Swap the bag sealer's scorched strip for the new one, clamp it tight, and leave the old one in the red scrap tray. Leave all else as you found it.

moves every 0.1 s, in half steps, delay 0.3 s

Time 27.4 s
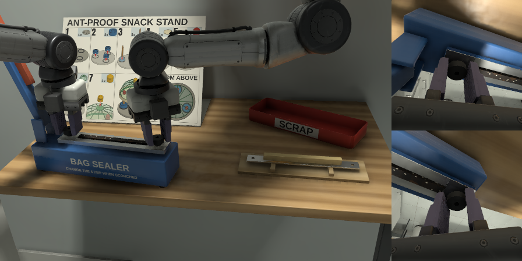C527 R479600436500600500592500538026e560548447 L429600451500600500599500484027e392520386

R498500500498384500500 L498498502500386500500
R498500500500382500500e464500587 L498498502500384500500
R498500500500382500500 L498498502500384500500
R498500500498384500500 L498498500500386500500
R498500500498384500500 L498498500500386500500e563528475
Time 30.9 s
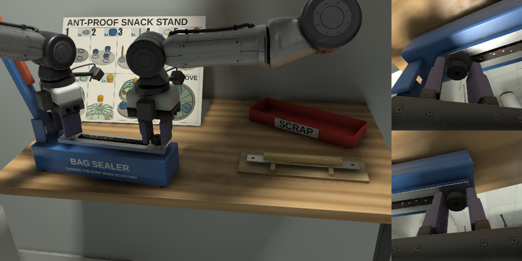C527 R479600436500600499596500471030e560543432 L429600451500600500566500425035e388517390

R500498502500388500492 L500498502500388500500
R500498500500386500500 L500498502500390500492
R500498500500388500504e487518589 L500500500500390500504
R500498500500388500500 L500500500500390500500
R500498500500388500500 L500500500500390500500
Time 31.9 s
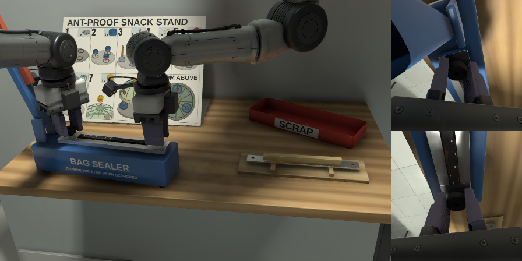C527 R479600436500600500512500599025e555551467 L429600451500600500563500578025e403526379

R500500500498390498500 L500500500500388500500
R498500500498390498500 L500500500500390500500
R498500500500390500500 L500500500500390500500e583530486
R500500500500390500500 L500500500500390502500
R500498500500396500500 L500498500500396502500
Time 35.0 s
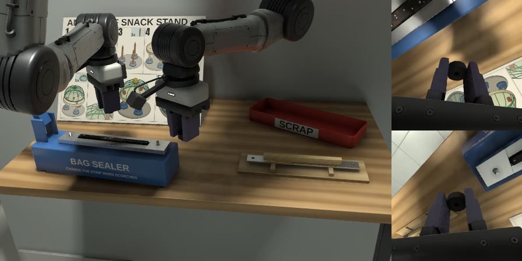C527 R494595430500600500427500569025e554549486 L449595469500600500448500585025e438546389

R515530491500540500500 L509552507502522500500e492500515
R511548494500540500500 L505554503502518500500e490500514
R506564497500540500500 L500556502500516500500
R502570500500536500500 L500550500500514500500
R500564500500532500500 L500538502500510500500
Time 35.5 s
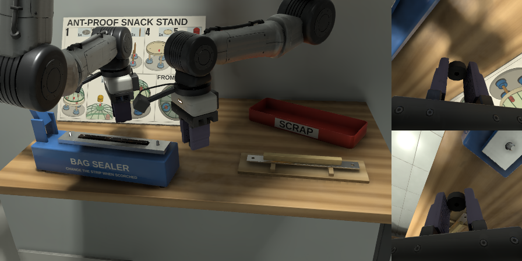C527 R499598428500600500452500588025e563550478 L454604474500600500466500594025e437547395

R500554500500526502500e499500484 L500530500500508500500
R500542500500520502500 L500526500
R500532500500510500500 L500522500
R500524500 L500518498
R500514500 L500510500500502500500
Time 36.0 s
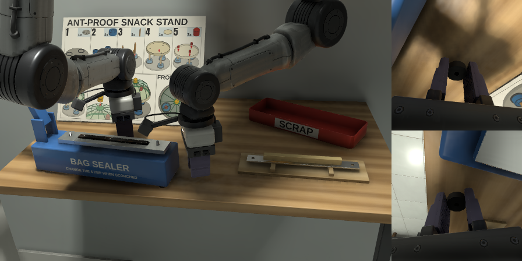C527 R500615427500600500485500599025e566550472 L455617474500600500478500598025e437547398

hold
hold
hold
R500500500500500500513 L500500500500500500513
hold
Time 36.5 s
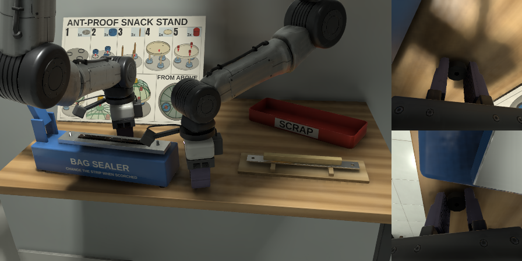C527 R500621427500600500489500599025e565551470 L455621474500600500480500598025e437548399

hold
hold
hold
hold
R500498500 L500498500
R500486500 L500482500
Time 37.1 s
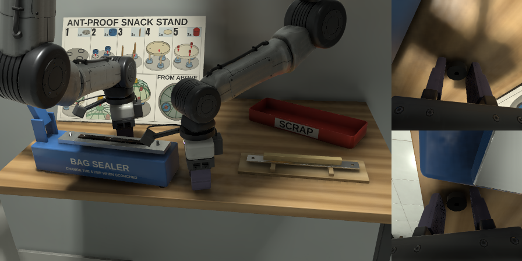C527 R500621427500600500489500599038e565551470 L455621474500600500480500598037e437548399

R500472500 L500464498
R500460500500504500500 L500440500
R498456500500508500500 L500424498e482494487
R498460500500518500500 L499416496500502500500e477492486
R498466500500528500500 L498418488500504500522e477490484
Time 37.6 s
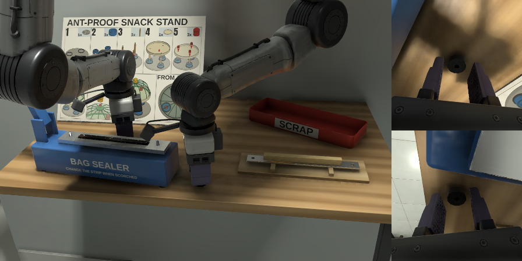C527 R501617427500600500490500599038e566550471 L455616474500600500480500598038e437547398

R502472498500532500500 L499430468500514500500e471486470
R502476500500532500500 L499446445500526500500
R500480500502530500500 L496470428498532500500
R500482500500526500500 L495490424500536500500
R500486498500518500500 L497502423500536500500
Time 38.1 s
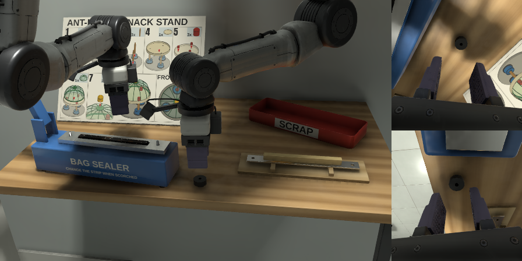C527 R500608427500600500510500599038e570550468 L454596470500600501487499599048e431545393

R500492500500512500500 L498504425500534500500
L498504438498528500500
R500500500500502500500 L498502450500524500500
L500502464500518500500
L500502474500512500500e480484489
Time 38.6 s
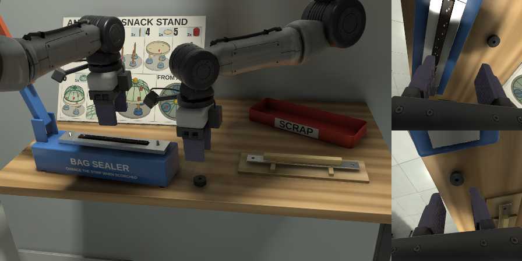C527 R500604427500600500528500596038e573549464 L454594451500600501517499599060e421537378

Le488492498
L498500498
hold
hold
L500516500500500500494
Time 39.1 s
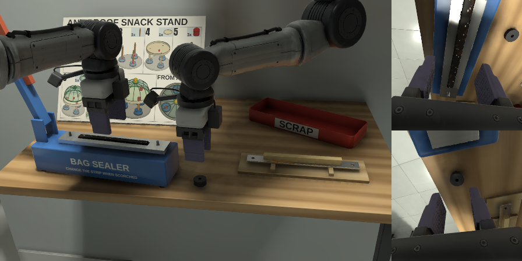C527 R500604427500600500528500596038e573549464 L454594444500600501528499596060e416532373

L502532500
L502540500
L502538500
L500534500
L500528498
L500516500
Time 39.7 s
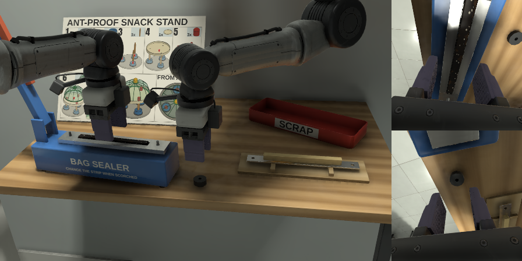C527 R500604427500600500528500596038e573549464 L454599444500600500528500596054e418533373

L500506500
hold
L500500500500500500479
hold
hold
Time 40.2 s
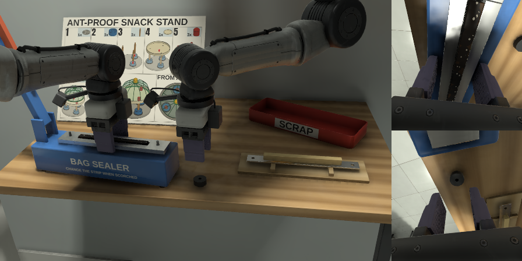C527 R500604427500600500528500596038e573549464 L454605444500600501528500596054e419534374

hold
hold
hold
hold
hold
L500490500
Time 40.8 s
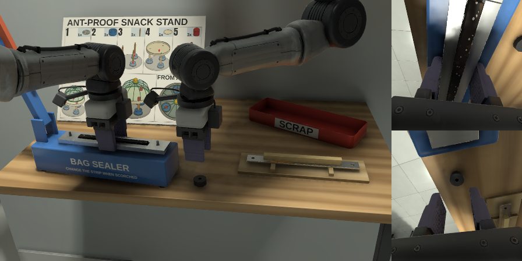C527 R500604427500600500528500596038e573549464 L454605444500600501528500596042e419534374

L500478500
L500464500
L500456502
L505454517
R498496500 L512462535
R489484506 L520476558e514528550
R475470510 L520490572500496500500
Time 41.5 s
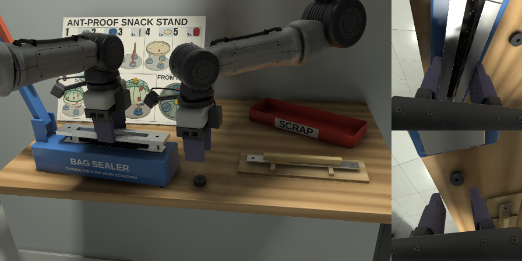C527 R500604427500600500528500596038e573549464 L454599444500600501528500596042e418533373

R452458518e461506507 L497498578500486500500
R433452525e443506510 L472500574500476498500
R416462532 L448500565500470500500
R411476535 L439498561500466500500
R409490536 L438500555500466500500
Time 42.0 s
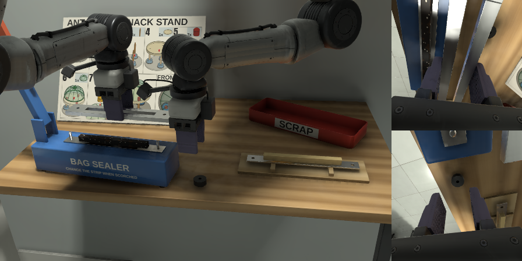C527 R496599429500600500528500596038e569550464 L457594458500600500524500597042e422540384

R409498536 L441500550500468500500
R412502533 L450500543500474502500e495504529
R422502531 L461498533500478502500e494502525
R439500524 L474498525500484500500
R460500517 L482500515500490500500
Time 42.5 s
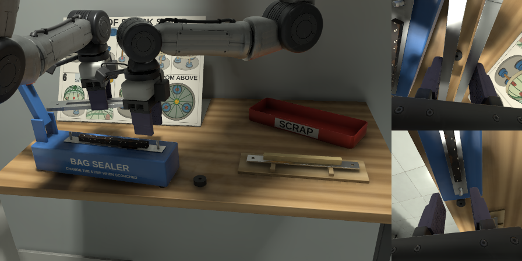C527 R475593436500600500528500596038e549550465 L444594472501600500499500600042e423542394

R483502507 L491500508
hold
hold
hold
hold
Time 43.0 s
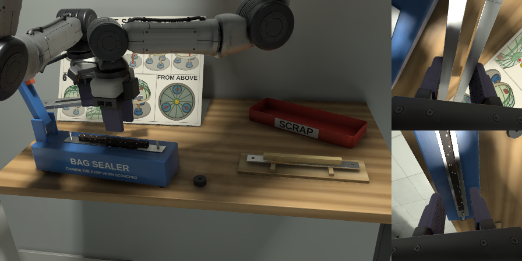C527 R459594442500600500528500596038e537548467 L436594478500600500483500599042e422543398

R500516500500500500486
R502532500
R502540500
R500538500
R500532500
R500526500
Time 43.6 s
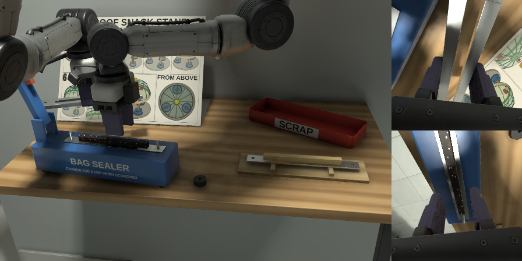C527 R459597442500600500528500596038e537548466 L435594479500600500483500599042e422543398

R500516500
hold
hold
R500500500500500500482
hold
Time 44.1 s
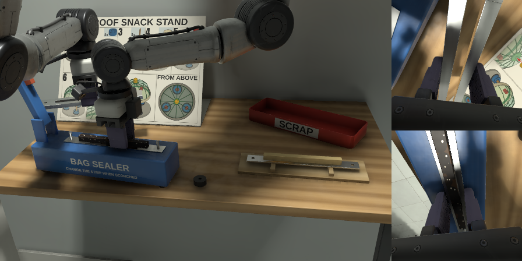C527 R460604442500600500528500596024e537548466 L435594479500600500483500599042e422543398

hold
hold
hold
hold
hold
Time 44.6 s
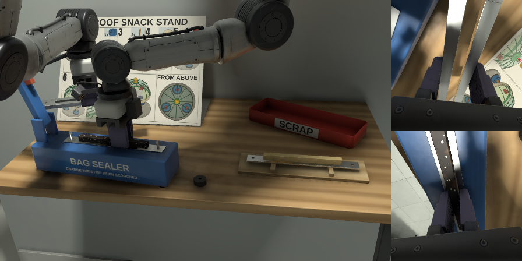C527 R460605442500600500528500596012e537548466 L435594479500600500483500599042e422543398

hold
R500488500
R500476500
R498462500
R502454502e504502510
R526456508500504500500
R555468515500506500500
R585484522500508500500
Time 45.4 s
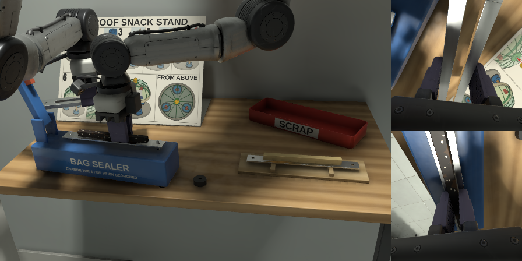C527 R460601442500600500528500596011e537548466 L435594479500600500483500599042e422543398

R602494528502510500500
R609500533502510500500
R609502533500510498500
R605506533500510498500e606490529
R601510532500510500500e602484530
